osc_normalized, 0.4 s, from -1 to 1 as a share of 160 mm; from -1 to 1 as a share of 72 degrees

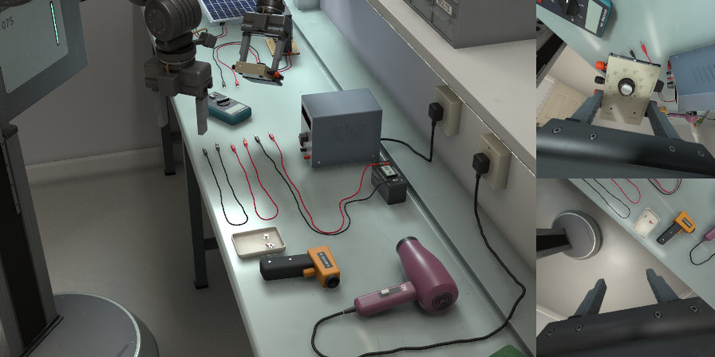R 561 -129 311, 0 0 -100, 100 1 0, 70. L 478 377 187, 4 -61 -79, 100 -1 5, 75. Camera 1246 -1245 1051, -35 76 -55, 91 41 -2

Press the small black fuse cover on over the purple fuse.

[0.000, 0.000, 0.000, 0.000, 0.000, 0.000, -0.28, -0.064, 0.525, -0.114, 0.166, 0.143, 0.272, -0.19]
